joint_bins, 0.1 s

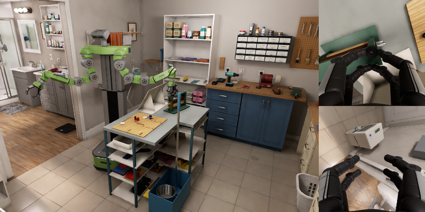R joints 38 -16 83 51 25 -87 25, 547 -554 265, 56 -43 -70, 56 -43 71, 53, tips 19 -34 146, 18 35 146, -18 35 146, -18 -34 146. L joints 101 31 39 47 109 160 141, -26 731 210, 0 0 -100, 68 -73 0, 21, tips 19 18 146, 18 -20 146, -18 -5 141, -18 6 141. Torso joints 758. Base. Camera 2126 1155 896, -91 -23 -35, -25 97 1

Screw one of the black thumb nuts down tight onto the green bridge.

128 128 128 128 128 128 128 108 128 128 128 128 128 128 128 128 128 128 128 128 128 130 130 120 136 118 92 13 128 129 129 128 127 129 128 127 130 128 129 129 128 128 128 128
